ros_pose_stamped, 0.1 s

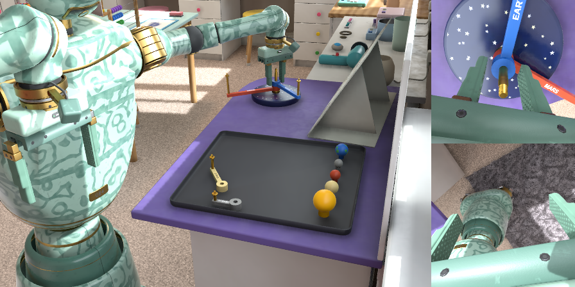R 451 -238 295, 0 0 -100, 0 -100 0, 110. L 217 787 65, 1 0 -100, -44 -90 -1, 40. Base. Camera 1030 -596 671, -55 70 -47, 80 60 -5
right_pose: {position: {x: 0.4507, y: -0.2380, z: 0.2949}, orientation: {x: 1.000, y: 0.000, z: -0.001, w: 0.000}}
right_gripper: {position: 0.1100}
left_pose: {position: {x: 0.2167, y: 0.7870, z: 0.0646}, orientation: {x: -0.974, y: 0.225, z: -0.007, w: 0.001}}
left_gripper: {position: 0.0400}
base: {forward: 0.0000, left: 0.0000, turn_left: 0.000}

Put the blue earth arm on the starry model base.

right_pose: {position: {x: 0.4503, y: -0.2377, z: 0.2950}, orientation: {x: 1.000, y: 0.000, z: 0.000, w: 0.000}}
left_pose: {position: {x: 0.2174, y: 0.7852, z: 0.0638}, orientation: {x: -0.974, y: 0.227, z: -0.007, w: -0.003}}
left_gripper: {position: 0.0424}
